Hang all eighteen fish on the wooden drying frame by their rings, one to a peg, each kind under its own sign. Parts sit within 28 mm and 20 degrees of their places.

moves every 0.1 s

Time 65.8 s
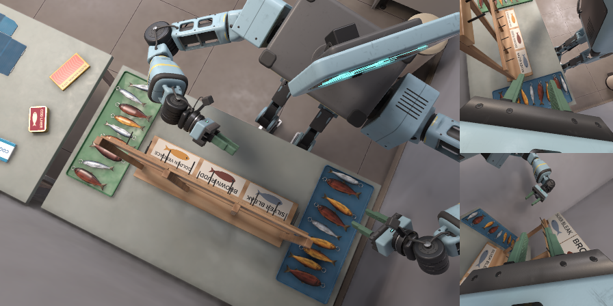C580 R503754298582505443479410462036e442780399 L595765251453578542579516559048e680719276

R474511522504515474500e509513560 L493535495514477502500e510517499
R475510520506514475500 L494532496513478502500e509516500
R475510518507513476500 L494532496513479501500e508513501
R473510516509514476500 L494533496513478501500e506511501
R471512514510514475500e515500539 L494533496513477501500e505510501
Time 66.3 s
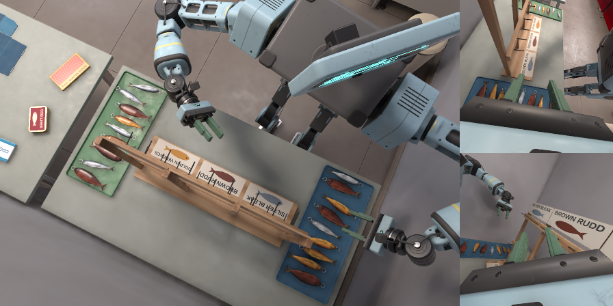C580 R487760310555478419427440467036e449785428 L590785248432564536543495590048e685727275

R470513512511514475500e515498534 L494532496513477501500e504508500
R469516509512514475500e515500529 L494533496513477501500e503509499
R466520507512515475500e516505525 L494534496514476501500e503510498
R463524506513516475500e517508522 L494534497514475501500
R461528506515516475500e517509519 L495535497514474501500
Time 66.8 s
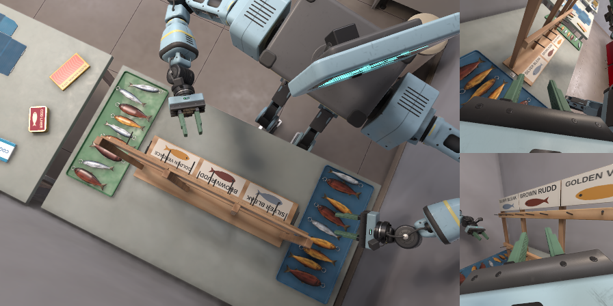C580 R468770314519481404402488483036e457785443 L586804247419555517500470595048e686733274

R460532506515516475500 L495535497514474500500
R459536507515517476500 L495534497513474500500
R458540509516518477500 L496534498512473499500
R459542512516518479500e509504508 L497533499512473499500
R462543514516518480500e508505507 L497532499512473498500
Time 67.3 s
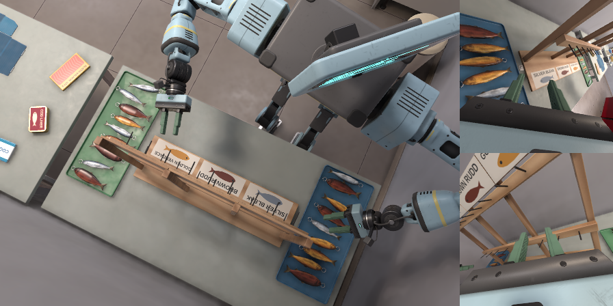C580 R446792320484510402407531518036e464788450 L584823246417555489456448573048e688745273

R464544517516517481500e505502504 L497531499512472497500
R465545520516517482500e503499503 L499530499511472496500
R467545523517517483500e501498502 L500528500510472495500
R469544526517517484500e499496501 L502525501510472494500
R471544529517517484500 L504523501510472492500
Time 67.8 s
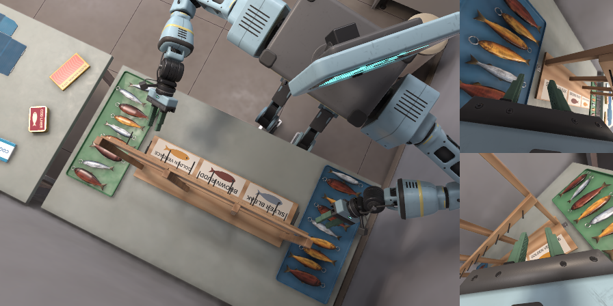C580 R428816332464547420433546558036e466787452 L583838245436567462423443528048e688764272

R473542532517517484500 L506519501510472490500e491544501
R475541536517518484500e497496499 L509515502511473488500e486542499
R478540539517518484500e497497498 L512511502513474487500
R481537542518517483500e493490497 L515508504515475487500
R483534545518517483500e489484495 L518507504517476487500
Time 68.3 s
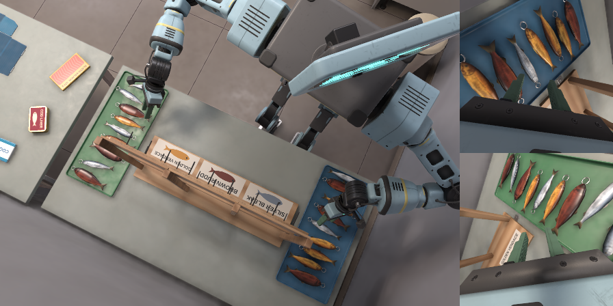C580 R415837354463580453471538588036e463783451 L589845247474588460411462473048e680785272

R485530548519518482500e488482495 L520506506519477489500
R488526550519519481500 L520505507520477491500
R492519549517518480500 L519505508520478493500
R495513545516516480500 L517504508518479496500
R497505536513513483500 L514503508515482497500
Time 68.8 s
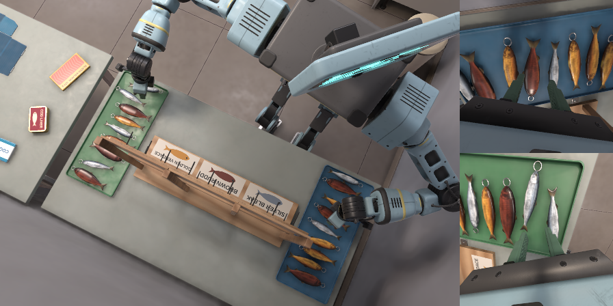C580 R410848380487599491512510599036e457774448 L598847251498599489428491431048e676789270

R499501527509510487500 L511502506512486498500
R501499519506507490500 L507502504508490499500
R501499512504505494500 L505501503504494499500
R500499506502502497500 L502500501502497499500
hold
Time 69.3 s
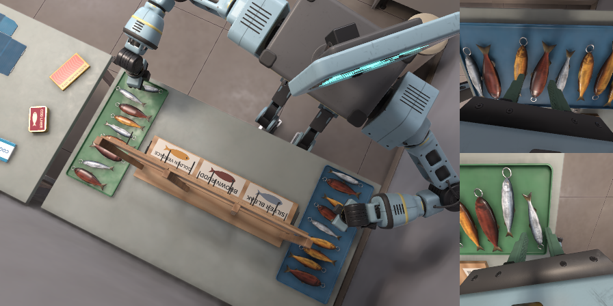C580 R411848387500600500522500597036e455771446 L601848252501600500438501421048e677788270

hold
hold
R502508496
R504516494
R503517495
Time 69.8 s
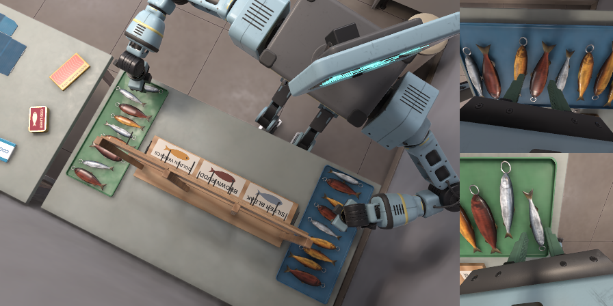C580 R412852386500600500522500598036e454773445 L601848252501600500438501421048e676789270

R502515498
R500512499
R500509499
R500505497
R499501495
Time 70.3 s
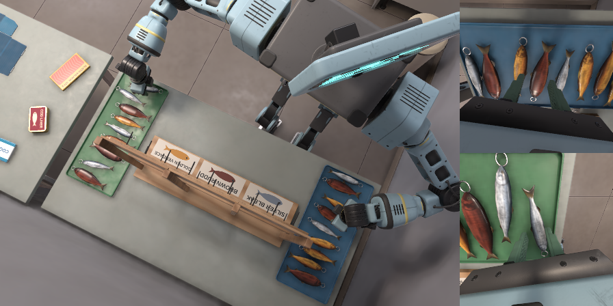C580 R412857385500600500522500598036e455779444 L601848252501600500438500421048e676789270

R498500495
R499500495
R502501498
R505501501
R506502502
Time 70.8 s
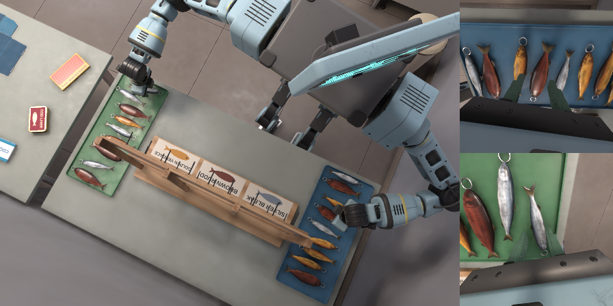C580 R412857383500600500522500598036e455780443 L601848252501600500438500421048e676789270

R505502502
R503504501
R501505501
hold
R500501500500500500487
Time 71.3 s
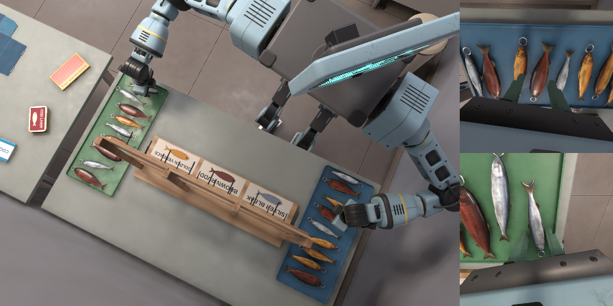C580 R414859384500600500522500598035e456780444 L601848252501600500438500421048e676789270

hold
R499500500
hold
R500498500
R501489497500501500500
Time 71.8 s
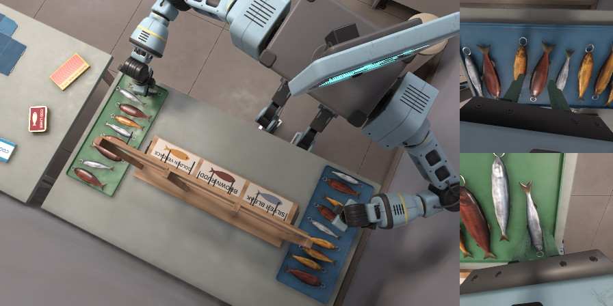C580 R414858384500600500522500597025e456780444 L601848252501600500438500421048e676789270

R503479492499504499500
R508476481498509496500
R514478470497514494500
R519479464496517494500
R522480462496517494500
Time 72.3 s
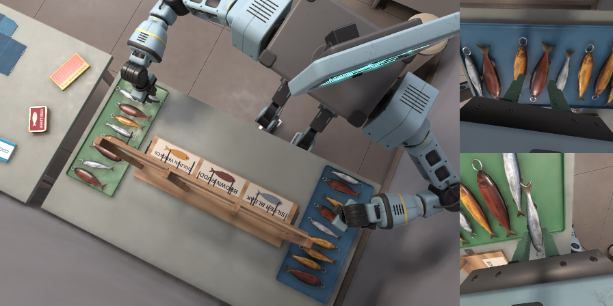C580 R420846370507600494544502590025e454781441 L601848252501600500438501421048e676789270

R525481461495517494500
R527482460493517495500
R529483460492517496500
R531484460492517497500
R533484460491517498500
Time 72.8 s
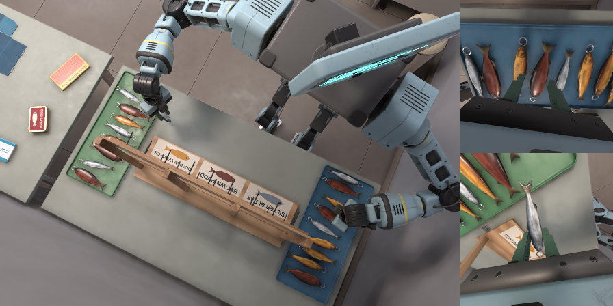C580 R434837350510597480568508573025e454790434 L601848252501600500438500421048e676789270

R534484460490517498500
R535484460489516498500e508525485
R536485461488515499500
R537485462487514499500
R539485463487514499500
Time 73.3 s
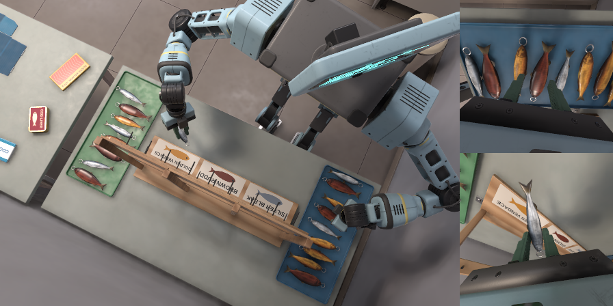C580 R456828326502589455588520544025e459803425 L601848252501600500438500421048e676789270

R540485463487514499500
R540484464486513499500
R540484466486512499500e522531469
R540484467486512500500e527532466
R541483469485512500500
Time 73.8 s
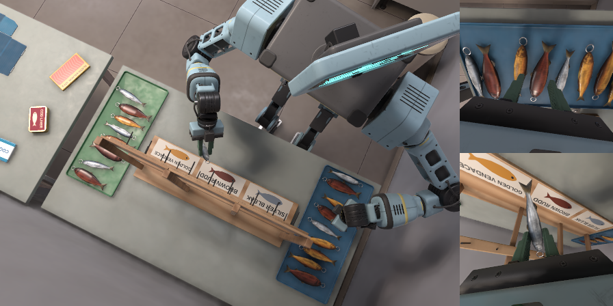C580 R476821309490576436595527518025e469819408 L601848252501600500438501421048e676789270

R540480470484511499500
R539478473484511499500
R537476475484510500500
R534474477483510499500
R531472479483509499500
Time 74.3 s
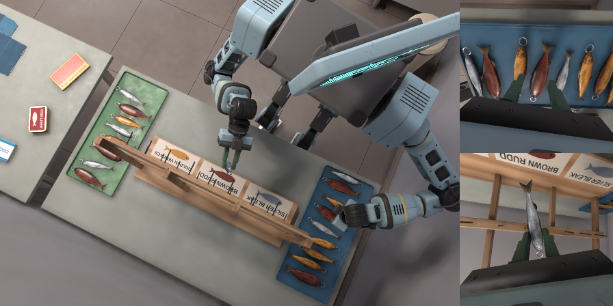C580 R499807292475552418596526488025e488831390 L601848252501600500438501421048e676789270

R527469482483509499500
R522466485483509499500
R515463488483508498500
R510461489482507498500
R504460490482507498500
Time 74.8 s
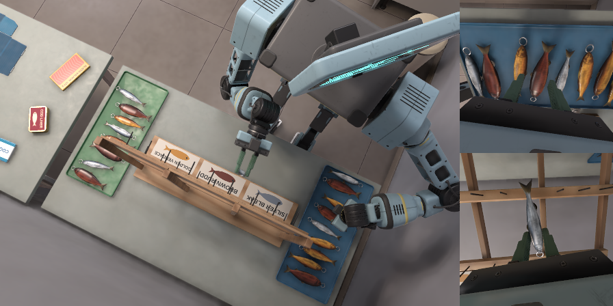C580 R508787285463524410593516466025e504834378 L601848252501600500438500421048e676789270

R500460491482507497500e511497481
R499465490484505497500
R499473489486504498500 L500500500
R500482490489503499500
R502490492492502499500
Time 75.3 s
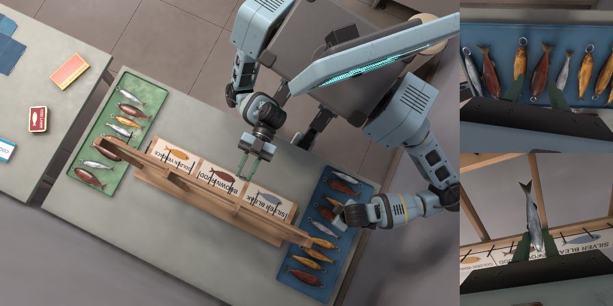C580 R508772279456502410590502456025e509832369 L601848252501600500438500421048e676789270

R502496496
hold
hold
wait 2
R508500495 L492504502500500501500
R517500491 L483509504
